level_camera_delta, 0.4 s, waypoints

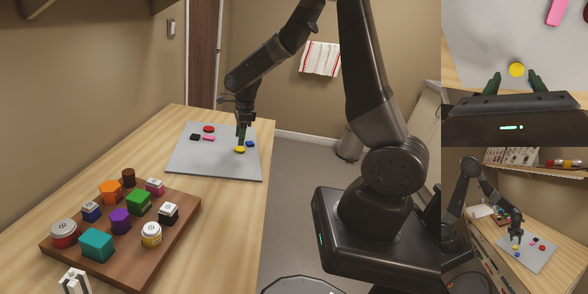R 106 424 818, -1 100 0, -6 0 100, 60. Camera 497, 4 50 87, 100 -8 0

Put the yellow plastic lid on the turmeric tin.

R507514506500500500500
